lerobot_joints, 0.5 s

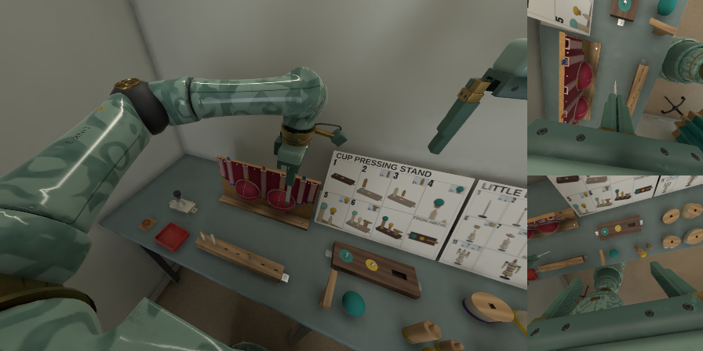R joints 136 37 -103 95 -100 124 -166, 432 -182 499, 0 0 -100, 0 -100 0, 110. L joints 103 26 -90 97 135 -113 18, 465 90 322, 0 0 -100, -100 1 0, 1. Torso joints 372. Base. Head 22 42. Camera 132 31 636, 69 28 -67, 37 -93 0
{"right_j1.pos": 136.3, "right_j2.pos": 36.7, "right_j3.pos": -102.6, "right_j4.pos": 95.0, "right_j5.pos": -100.3, "right_j6.pos": 124.2, "right_j7.pos": -165.9, "right_grip.pos": 100, "left_j1.pos": 103.5, "left_j2.pos": 26.1, "left_j3.pos": -90.0, "left_j4.pos": 97.0, "left_j5.pos": 134.8, "left_j6.pos": -113.3, "left_j7.pos": 17.9, "left_grip.pos": 1, "t1.pos": 372.4, "forward.pos": 0.0, "left.pos": 0.0, "turn_left.pos": 0.0, "pan.pos": 22.0, "tilt.pos": 42.0}

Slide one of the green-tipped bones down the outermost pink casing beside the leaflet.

{"right_j1.pos": 136.2, "right_j2.pos": 36.7, "right_j3.pos": -102.5, "right_j4.pos": 95.0, "right_j5.pos": -100.2, "right_j6.pos": 124.2, "right_j7.pos": -165.8, "right_grip.pos": 100, "left_j1.pos": 103.1, "left_j2.pos": 6.4, "left_j3.pos": -87.6, "left_j4.pos": 59.8, "left_j5.pos": 134.7, "left_j6.pos": -118.5, "left_j7.pos": 3.4, "left_grip.pos": 0, "t1.pos": 372.4, "forward.pos": 0.2, "left.pos": 0.0, "turn_left.pos": 0.0, "pan.pos": 21.8, "tilt.pos": 41.8}
